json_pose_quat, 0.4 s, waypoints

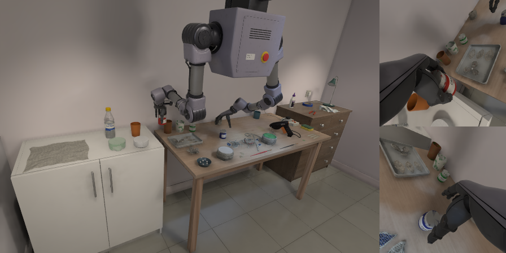R 431 -347 116, 0 0 -100, 88 48 0, 96, tips 15 -12 123, 26 105 124, 5 106 125, -16 106 122, -40 102 103. L 469 169 217, 0 0 -100, -83 56 0, 46, tips 16 -16 124, 23 -77 126, 5 -79 126, -13 -70 122, -33 -71 109. Base. Camera -729 728 730, 77 -50 -38, -52 -85 7
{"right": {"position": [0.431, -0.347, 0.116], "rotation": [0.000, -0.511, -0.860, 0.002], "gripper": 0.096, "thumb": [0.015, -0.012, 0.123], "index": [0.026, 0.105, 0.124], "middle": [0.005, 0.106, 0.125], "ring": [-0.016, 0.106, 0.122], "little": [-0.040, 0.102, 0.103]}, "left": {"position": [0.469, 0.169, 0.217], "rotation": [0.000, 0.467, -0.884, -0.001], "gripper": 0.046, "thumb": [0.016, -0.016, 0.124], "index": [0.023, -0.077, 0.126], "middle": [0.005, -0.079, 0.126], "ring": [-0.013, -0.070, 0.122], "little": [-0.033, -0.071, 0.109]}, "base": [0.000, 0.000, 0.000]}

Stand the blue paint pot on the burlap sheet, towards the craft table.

{"right": {"position": [0.430, -0.348, 0.097], "thumb": [0.015, -0.011, 0.123], "index": [0.026, 0.104, 0.124], "middle": [0.005, 0.105, 0.125], "ring": [-0.016, 0.105, 0.122], "little": [-0.040, 0.101, 0.104]}, "left": {"position": [0.470, 0.169, 0.218], "rotation": [0.000, 0.467, -0.884, -0.002], "gripper": 0.031, "thumb": [0.019, -0.045, 0.117], "index": [0.022, -0.060, 0.123], "middle": [0.005, -0.067, 0.123], "ring": [-0.013, -0.067, 0.121]}}
